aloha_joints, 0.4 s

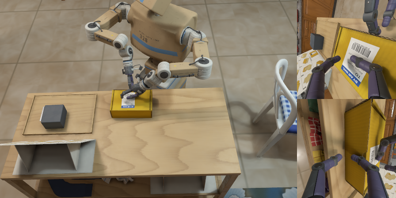R joints 100 5 -90 108 -64 -32 153, 433 66 880, 51 49 -71, 63 35 69, 22, tips 0 -19 146, 0 19 146. L joints 110 37 -97 96 -45 8 120, 534 103 943, 39 -60 -70, -64 37 -67, 24, tips 0 18 144, 0 -23 146. Torso joints 370. Base. Camera 1182 756 2163, -47 -35 -81, -56 83 -4
[1.922, 0.650, -1.701, 1.683, -0.784, 0.140, 2.088, 0.19, 0.000, 0.018, 0.144, 0.000, -0.023, 0.146, 1.744, 0.096, -1.566, 1.889, -1.112, -0.561, 2.676, 0.17, 0.000, -0.019, 0.146, 0.000, 0.019, 0.146, 0.370, 0.000, 0.000, 0.000]

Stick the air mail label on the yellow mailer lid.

[1.914, 0.656, -1.679, 1.780, -0.797, 0.077, 2.151, 0.29, 0.000, 0.030, 0.147, 0.000, -0.024, 0.147, 1.744, 0.095, -1.567, 1.888, -1.112, -0.561, 2.675, 0.17, 0.000, -0.020, 0.147, 0.000, 0.019, 0.147, 0.370, 0.000, 0.000, 0.000]
